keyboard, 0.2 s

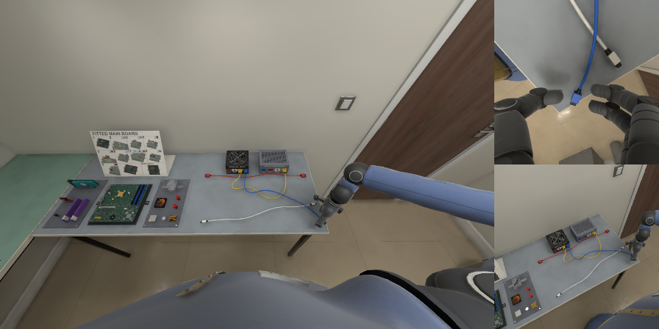R 394 865 345, 0 100 0, 61 0 80, 41, tips 0 -33 159, 15 31 160, -15 31 160. Base. Camera 1699, 0 77 64, 100 1 0

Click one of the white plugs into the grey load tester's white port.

> d4 f5 s4 x4 thumb 0 3 0 index 0 -1 0 middle 0 -1 0
